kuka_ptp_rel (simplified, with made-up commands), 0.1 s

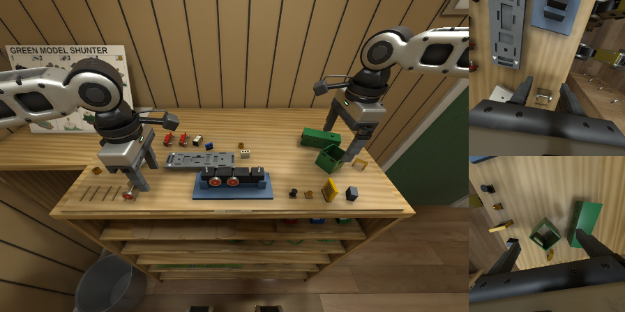R joints 114 50 -115 96 104 -82 131, 468 -266 101, 0 0 -100, 100 0 0, 110. L joints 94 55 -92 121 93 -90 -24, 374 198 76, 0 -1 -100, -100 -1 0, 55. Torso joints 396. Base. Head 0 45. Camera 121 0 391, 71 0 -71, 0 -100 0

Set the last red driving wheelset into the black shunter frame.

R: PTP_REL {A1 -0.29, A2 -0.01, A3 -0.12, A4 0.06, A5 -0.20, A6 0.34, A7 0.06}
L: PTP_REL {A1 -0.87, A2 3.03, A3 -0.18, A4 0.17, A5 -0.96, A6 0.38, A7 -2.85}
SET_torso({t1 2.8})
